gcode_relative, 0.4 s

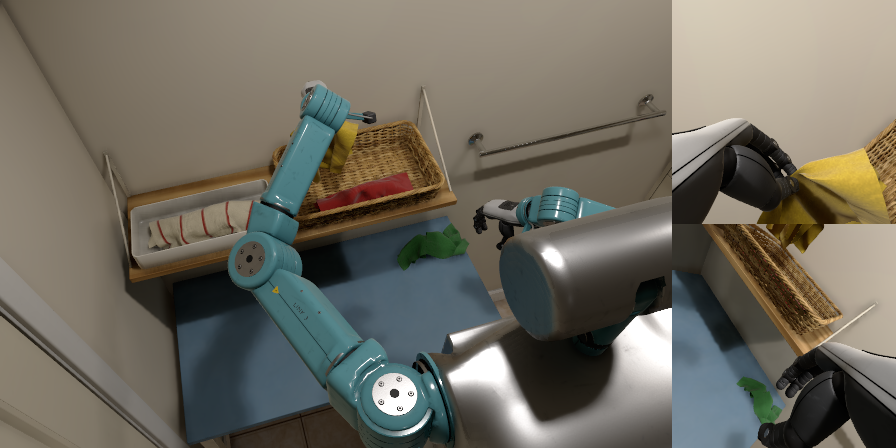R 417 -153 433, 0 0 -100, 95 33 0, 44, tips 15 17 124, 21 76 125, 4 77 125. L 657 183 673, 30 -1 -95, -95 2 -30, 0, tips 16 -42 122, 22 -57 124, 3 -56 124. Base. Camera -164 346 1386, 60 -14 -79, -27 -96 -3

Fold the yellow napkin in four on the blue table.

T1 G91 G1 X0.0 Y0.0 Z0.0 A0.0 B0.0 C0.0 S44.1
T2 G91 G1 X45.8 Y3.5 Z-9.4 A0.0 B-1.3 C0.0 S0.0
